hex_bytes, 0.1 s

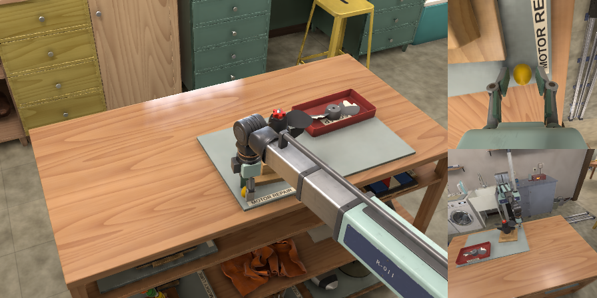R 81 1016 998, 0 100 0, 25 0 -97, 45. Base. Camera 1044, 1 65 76, 100 -1 0

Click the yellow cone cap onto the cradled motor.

800800800800800800F18800800800
